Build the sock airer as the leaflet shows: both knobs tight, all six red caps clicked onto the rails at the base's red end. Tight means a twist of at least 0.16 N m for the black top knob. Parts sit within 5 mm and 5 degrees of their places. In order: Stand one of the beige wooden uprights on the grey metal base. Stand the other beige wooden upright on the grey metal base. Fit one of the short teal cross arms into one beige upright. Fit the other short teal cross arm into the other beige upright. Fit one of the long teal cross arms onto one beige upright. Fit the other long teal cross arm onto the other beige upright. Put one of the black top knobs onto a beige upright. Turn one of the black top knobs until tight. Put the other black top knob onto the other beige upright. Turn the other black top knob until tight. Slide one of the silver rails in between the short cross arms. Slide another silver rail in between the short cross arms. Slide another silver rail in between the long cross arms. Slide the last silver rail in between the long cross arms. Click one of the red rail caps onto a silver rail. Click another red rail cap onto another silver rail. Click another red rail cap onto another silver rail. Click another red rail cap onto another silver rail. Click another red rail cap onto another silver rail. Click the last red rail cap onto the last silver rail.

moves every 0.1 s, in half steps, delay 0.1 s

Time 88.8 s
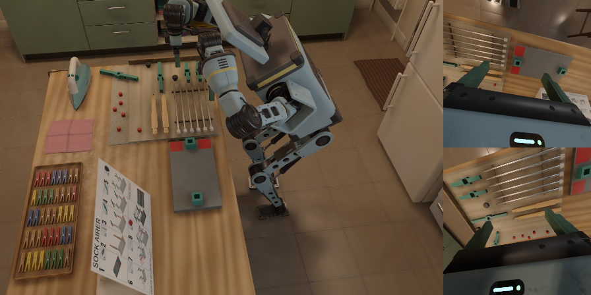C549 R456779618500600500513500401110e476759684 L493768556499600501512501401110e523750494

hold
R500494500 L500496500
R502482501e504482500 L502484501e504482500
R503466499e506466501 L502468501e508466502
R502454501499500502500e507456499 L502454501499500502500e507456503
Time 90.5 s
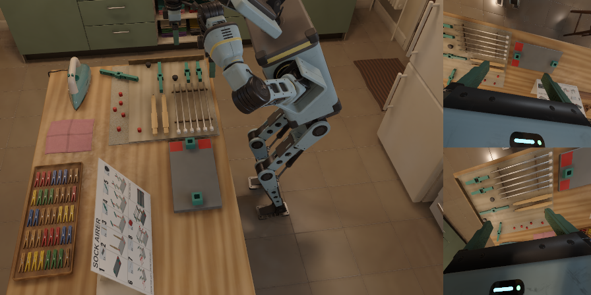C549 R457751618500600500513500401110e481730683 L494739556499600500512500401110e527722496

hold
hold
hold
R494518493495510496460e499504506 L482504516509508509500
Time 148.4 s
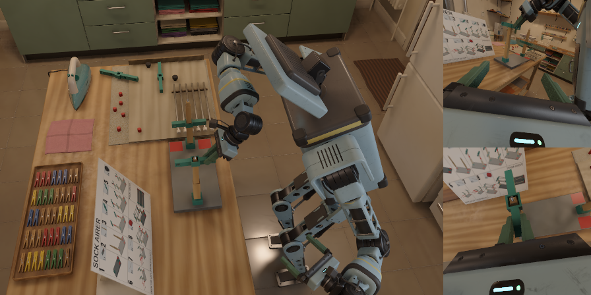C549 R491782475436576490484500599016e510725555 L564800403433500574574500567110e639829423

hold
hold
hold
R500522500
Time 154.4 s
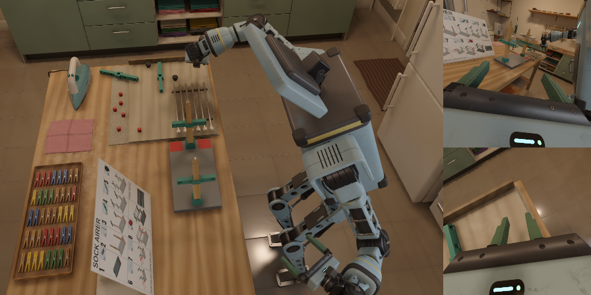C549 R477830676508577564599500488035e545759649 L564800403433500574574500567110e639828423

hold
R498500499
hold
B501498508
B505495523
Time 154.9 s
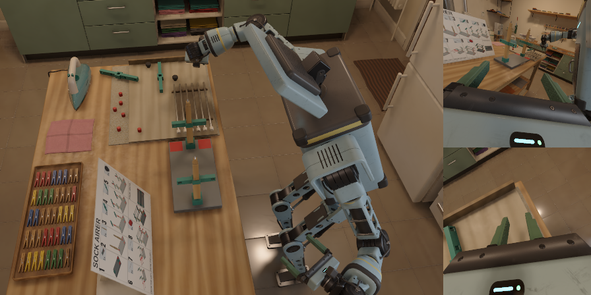C549 R477830676507577564599500489035e545760648 L564800403433500574574500567110e639828423

B508492541
B511490555
B512489561
B512489559
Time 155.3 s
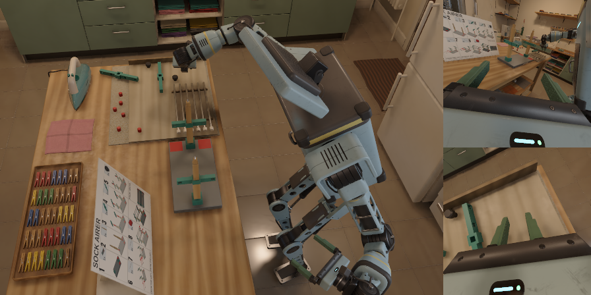C549 R456830664500577564600500500035e527760644 L573800402425500566566500575110e645828429

B510490550
B507493536
B503497517
hold
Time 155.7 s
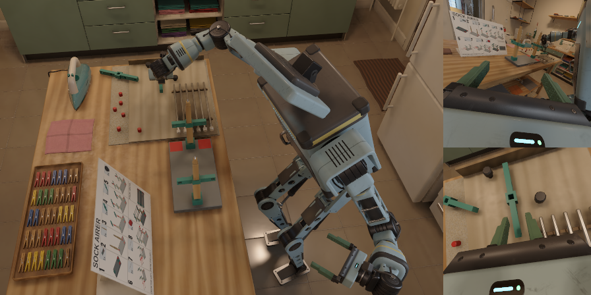C549 R430830643491577563599500515035e503760634 L584800402416500554554500584110e653828440

hold
hold
hold
hold
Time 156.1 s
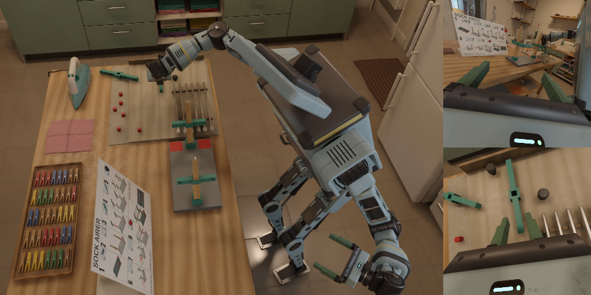C549 R430830642490577563599500515035e503760633 L586800402416500554554500584110e653828440

hold
hold
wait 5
R498516514
R496534529
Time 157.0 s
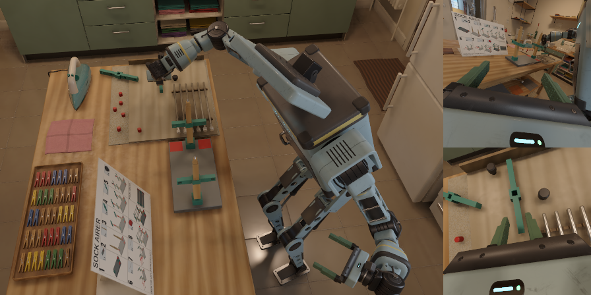C549 R430830642490577563599500515035e503760633 L585800402416500554554500584110e653828440

R495546540
R494548541502502501500
R494542537
R496530529
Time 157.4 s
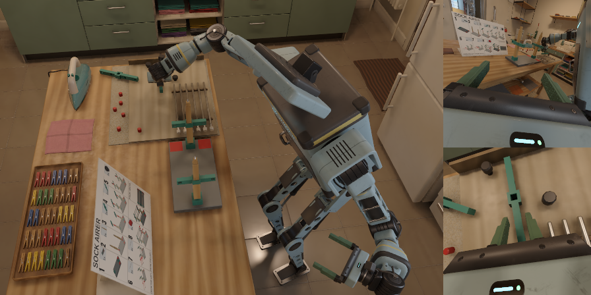C549 R429839650491576564599500515035e501762632 L585800402416500554554500584110e653828440

R499516517
hold
hold
hold
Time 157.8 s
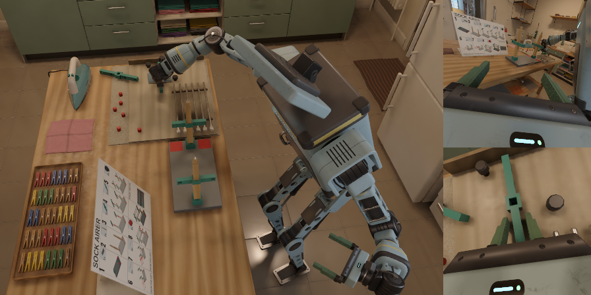C549 R428843654491576564599500514035e500764631 L585800402416500554554500584110e653828440

R500500500500500500465
hold
hold
hold
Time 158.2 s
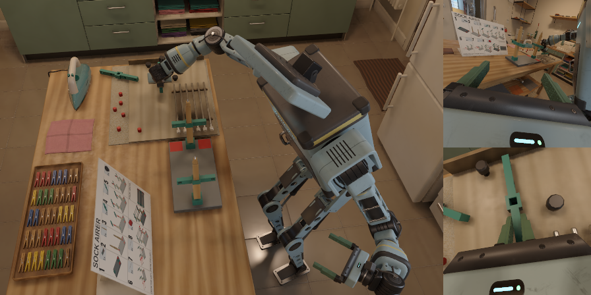C549 R428843654491576564599500514016e500764631 L585800402416500554554500584110e653828440

hold
hold
R499474497
R499448493
R502426472500498500500
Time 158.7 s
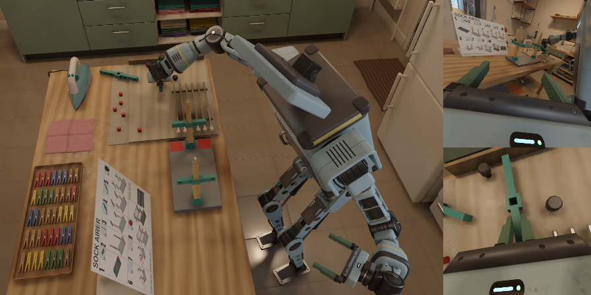C549 R428839653490576564599500515016e501763631 L585800402416500554554500584110e653828440

R506418448500496500500
R506422421500494500500
R506438401501492498500
R506448391501492498500
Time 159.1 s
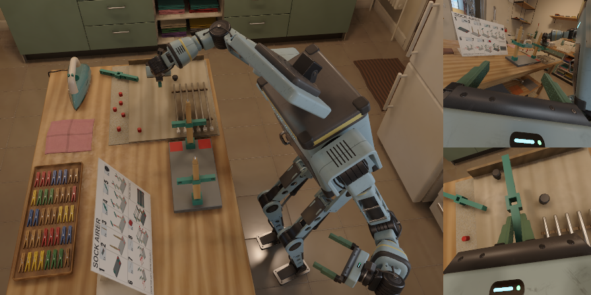C549 R429823640488576563598501518016e504759635 L585800402416500554554500584110e653828440

R508450387501492498500
R508448387500492500500
R508450387500492500500
R508450387500492500500
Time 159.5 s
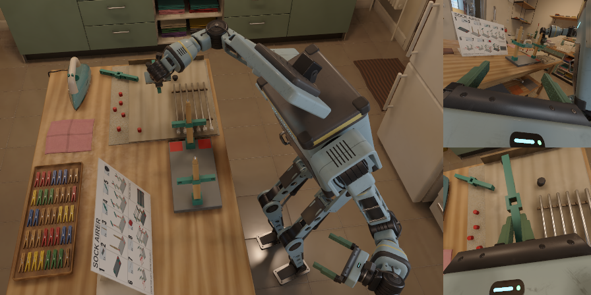C549 R431812617484576563597500525016e500756631 L585800402416500554554500584110e653828440

R507450389501492498500e462474454
R507450389501492498500e461468447
R507450389500492500500e461464442
R508448387500490500500e465448433 Le502498501
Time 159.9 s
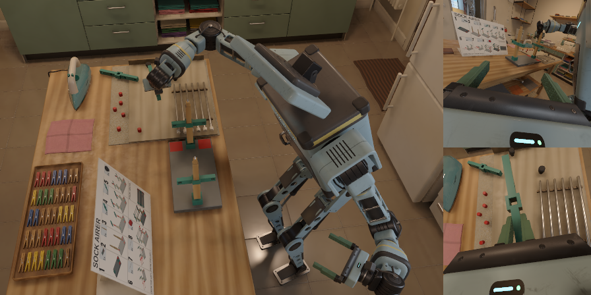C549 R433801593480576562595500530016e492751621 L585800402416500554554500584110e653829440

R507448389500490500500e471432425
R509448390500490500500e476430418
R511450390498490499500e480442418
R517452391498486499500e487446419
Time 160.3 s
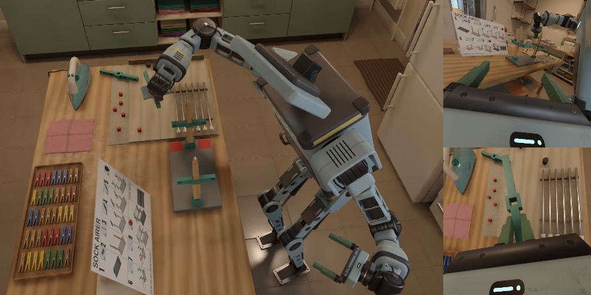C549 R435790569476576560593500538016e486738605 L585800402416500554554500584110e653828440

R524454392500480500500e494450427
R532456392500474500500e496462432
R541460393500470500500e499470440
R548462397500464500500e505468447
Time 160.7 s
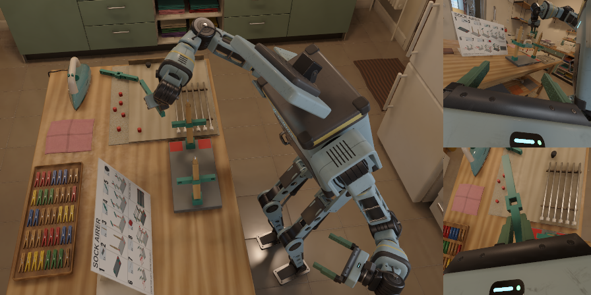C549 R440781545466576555585500552016e484728589 L585800402416500554554500584110e653828440

R558464399500458500500
R567468403500452500500
R573474408498448499500
R579478411498444499500
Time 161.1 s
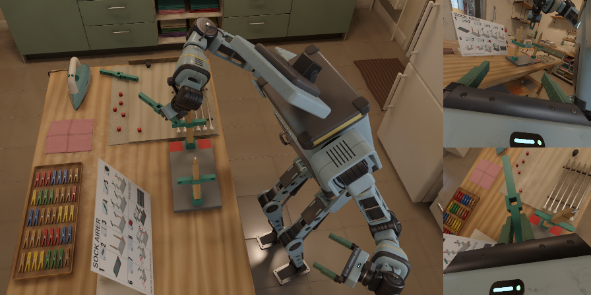C549 R454773524450576542564500577016e485722579 L585800402416500554554500584110e653828440

R584480413500440500500e514472469
R587482417500438500500e516472470
R591484418500438500500e514478469
R586486423501442498500e512482468
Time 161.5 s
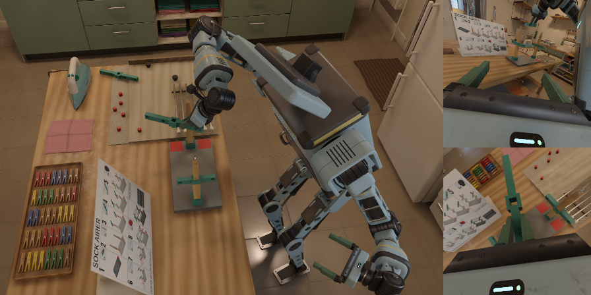C549 R472769505437576515524500597016e488716572 L585800402416500554554500584110e653828440

R581486429501448498500e506492468
R563488445498458499500e501502474
R542494462498470499500
R520496481
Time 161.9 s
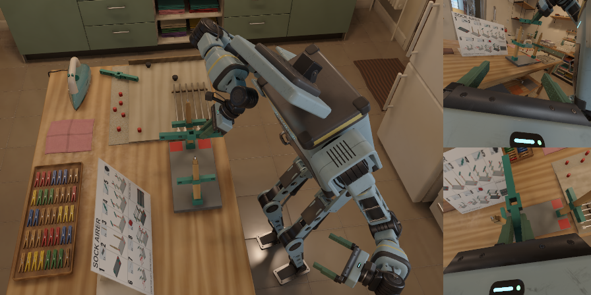C549 R488766492436577493489500599016e490714565 L585800402416500554554500584110e653828440

R505498494500496500500
hold
hold
R500500500
hold
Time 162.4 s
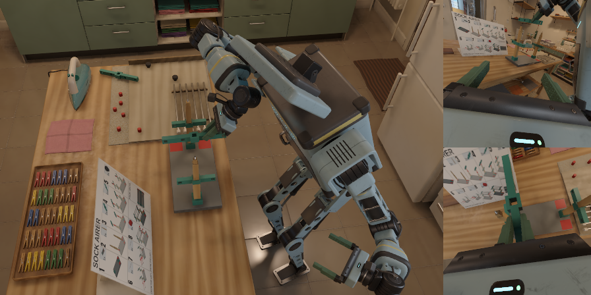C549 R490766490437577490485500599016e490714564 L585800402416500554554500584110e653828440

hold
R502500481
R502500461
R504502444
R504506438
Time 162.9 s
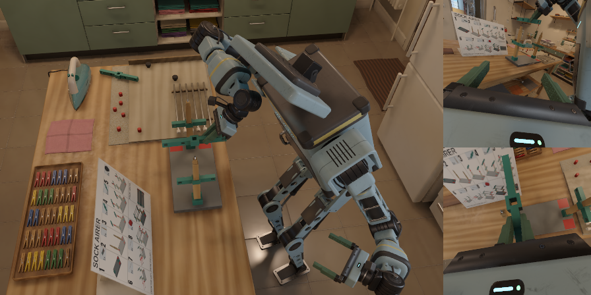C549 R490766485437577491485500599016e490714560 L585800402416500554554500584110e653828440

R503518451
R500530471
R501534489499500502500
R501530498
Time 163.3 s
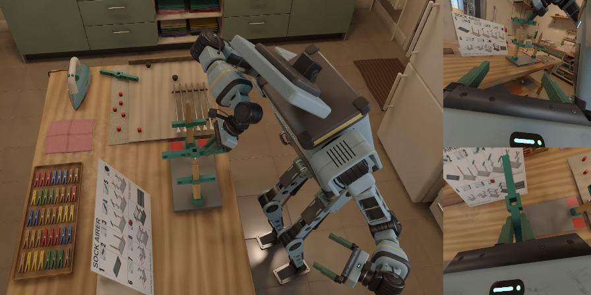C549 R490771476436577491485500599016e491716550 L585800402416500554554500584110e653828440

R500518500
hold
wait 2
R502502501
R500508500
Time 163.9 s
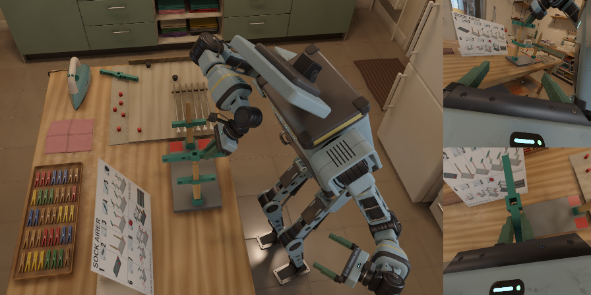C549 R490774476436576491485500599016e490718549 L585800402416500554554500584110e653828440

R500512500
R500512500
R500510500
R500510500
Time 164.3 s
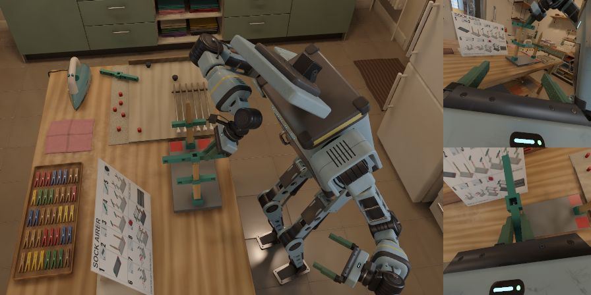C549 R490776476436576490485500599016e490719548 L585800402416500554554500584110e653828440

R500512500
R500512500
R500510500e501500498
R500510500e501500498
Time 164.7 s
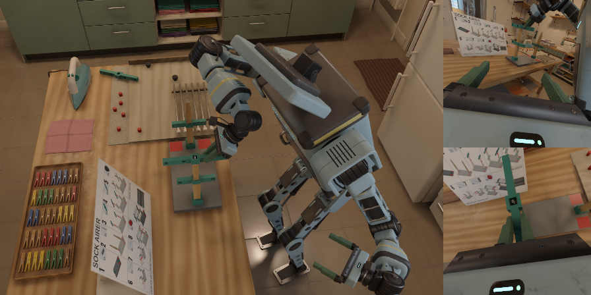C549 R490779476436576491485500599016e490720548 L585800402416500554554500584110e653828440

R500510500e502500496
R500512500
R500510500
R500500500
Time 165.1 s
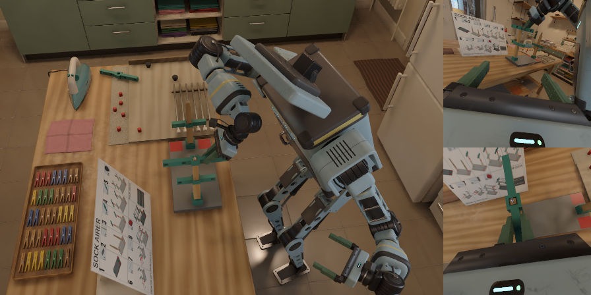C549 R490780476435576490485500599016e490720547 L585800402416500554554500584110e653828440

hold
hold
hold
hold
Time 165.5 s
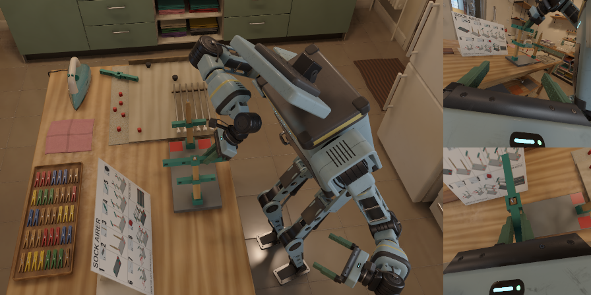C549 R490781476436576490485500599016e490720547 L585800402416500554554500584110e653828440

hold
R500500500500500500518
hold
hold
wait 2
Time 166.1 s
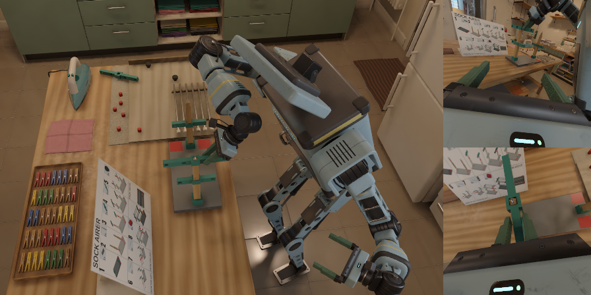C549 R490781476436576490485500599031e490720547 L585800402416500554554500584110e653828440

hold
R504496502
R516480503
R526462510
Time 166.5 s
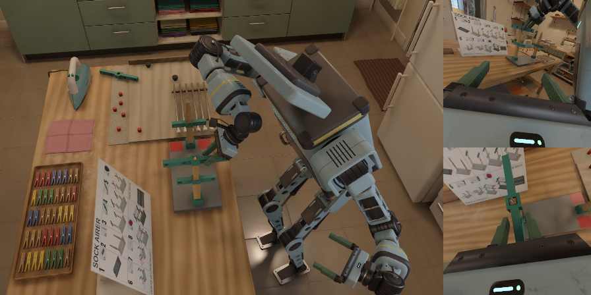C549 R491780476436576491485500599034e490720547 L585800402416500554554500584110e653828440

R509458537
R477464569
R446476588
R428490594501504498500e479510616
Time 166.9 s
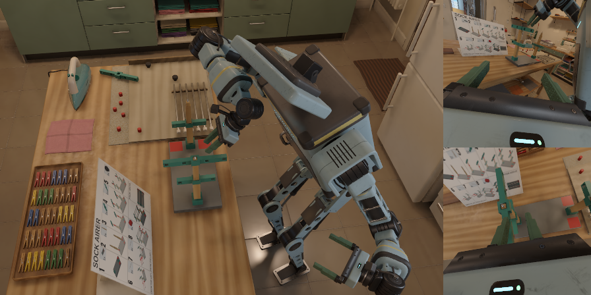C549 R490771486436576490485500599034e490716556 L586800402416500554554500584110e653828440

R421498596503506499500e486516617
R422498596502506501500e493524616
R423500595500508500500e500530615
R423500595500508500500e508532607
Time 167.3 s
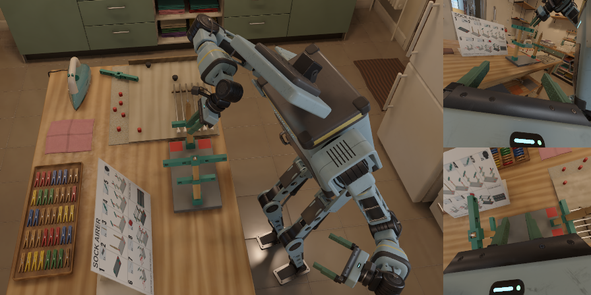C549 R473771506436577493489499599034e486720581 L585800402416500554554500584110e653828440

R422502596500510500500e514536603
R423504595500510500500e517540596
R423514595500510500500e520546586
R423520595501512503500e523542579
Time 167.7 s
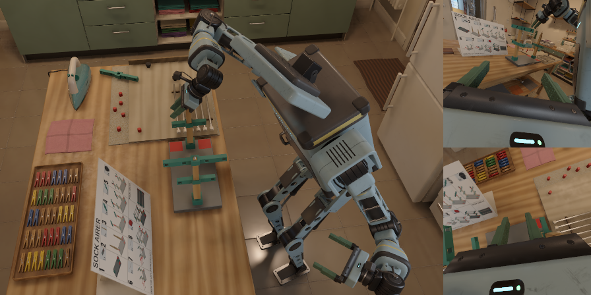C549 R457771527436577497495500600034e489728603 L585800402416500554554500584110e653828440

R426534594502512501500e524544568
R428542590500512500500e523546559 L500500500
R431552587500512500500e521546549
R433558584499514502500e521542545
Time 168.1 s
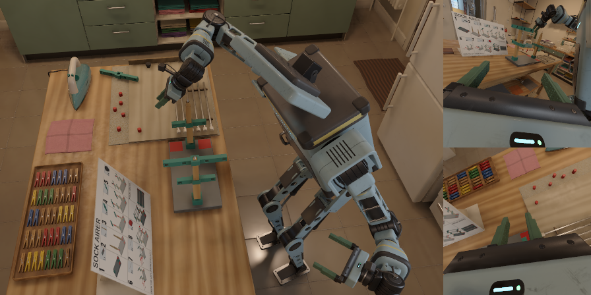C549 R440779547436577503504500600034e494738619 L585800402416500554554500584110e653828440

R436566581500514500500
R438572577500514500500
R441576574500514500500
R441580574500514500500
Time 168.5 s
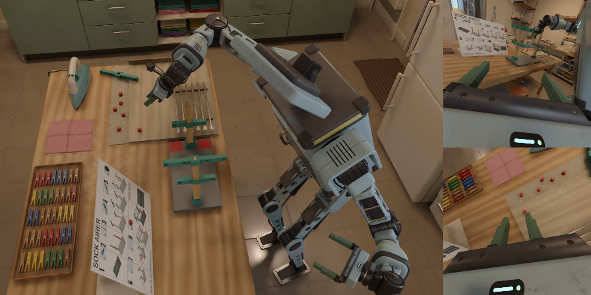C549 R427794564437577510515500599034e498747626 L585800402416500554554500584110e653828440

R442578572499514502500
R442578572499514502500e497520501
R442578572500514500500e491516491
R443576571502514501500e486520487
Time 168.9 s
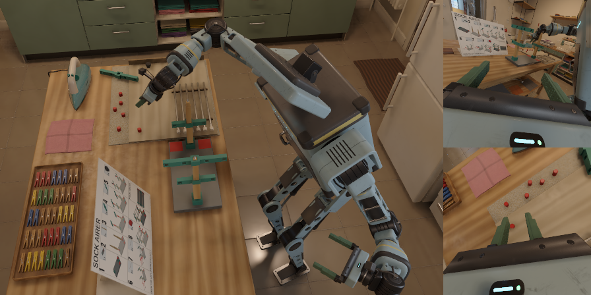C549 R414811580438577516525500597034e498753629 L585800402416500554554500584110e653828440

R447576568501514503500e483518484
R450568561499512502500e481522480
R461548546499508502500e485518484
R473534529500506500500
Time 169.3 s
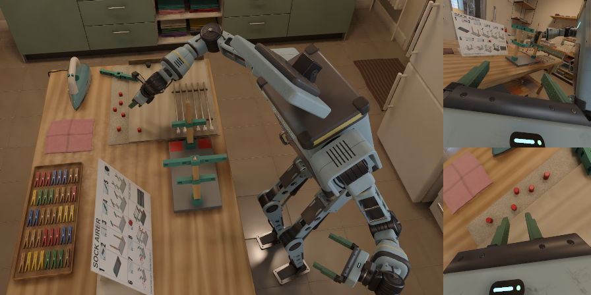C549 R403827595440577523534499594034e495757625 L585800402416500554554500584110e653828440

R485516513
hold
hold
hold
R500500500 B500499500
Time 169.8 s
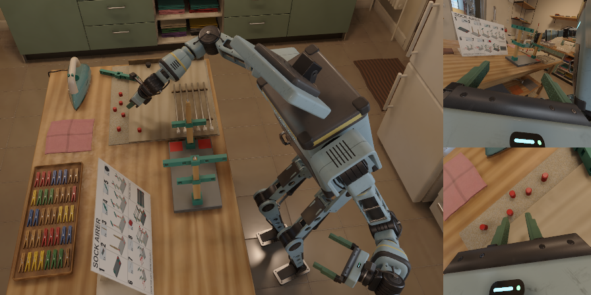C549 R400830597440577524536499593034e493759623 L585800402416500554554500584110e653828440

B499496500
B498491500
B496485500
B495481500
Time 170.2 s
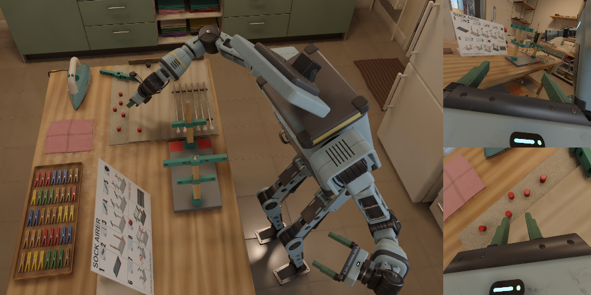C549 R400830600440577524536499593034e493759625 L585800404416500554554500584110e653828442

B494477500
B493473500
B492470501
B492467501
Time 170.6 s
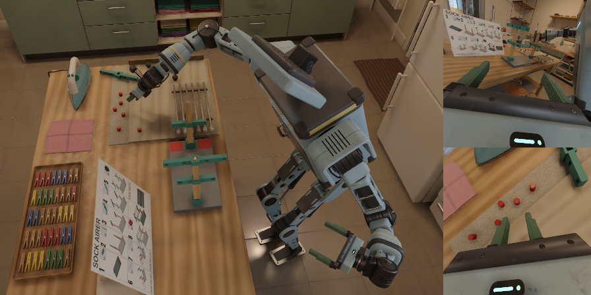C549 R398830610440577524536499593034e492759635 L584800415416500554554500584110e652828452

B491465500
B491464500
B490463500
B490462500
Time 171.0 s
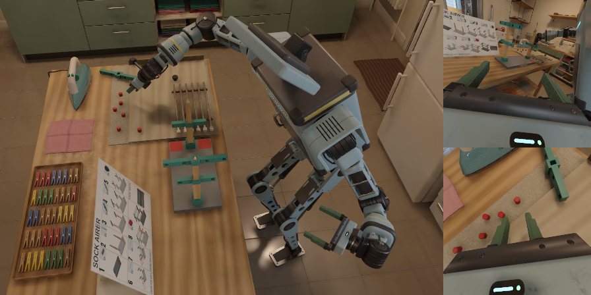C549 R396830626440577524536499593034e490759650 L582800430416500554554500584110e650828467

B491463500
B491464501
B492466501
B492469500
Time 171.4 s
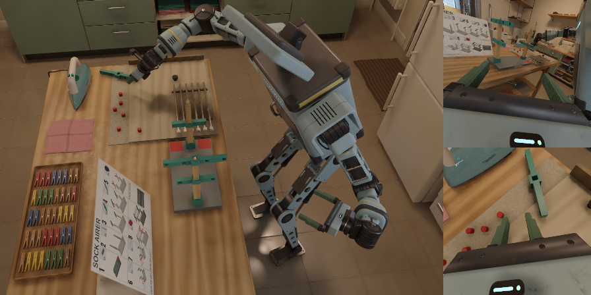C549 R394830642440577523536499593034e487759666 L579800447416500554554500584110e647828483

B493472500
B493475500
B495479500
B496483500
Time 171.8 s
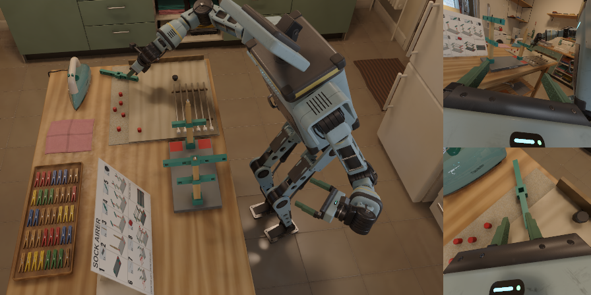C549 R392830654440577523536499593034e485759679 L578800459416500554554500584110e646828496

B497488500
B498493500
hold
hold
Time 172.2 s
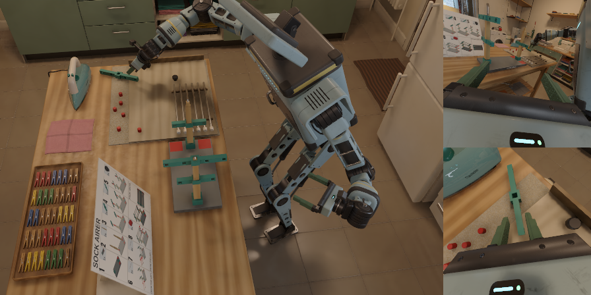C549 R391830659440577523536499593034e484759685 L577800464416500554554500584110e645828502

hold
hold
hold
hold
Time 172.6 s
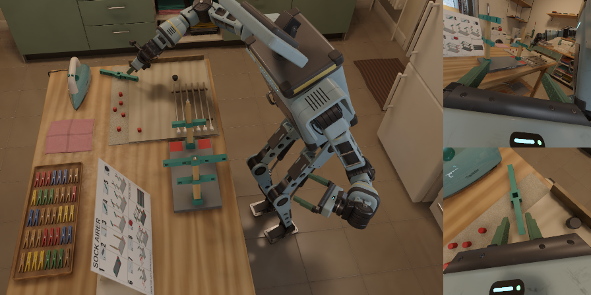C549 R391830658440577523536499593034e484759685 L577800463416500554554500584110e645828502

hold
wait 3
R489516506499500497500
R475534511497500497500
R466548511496500494500
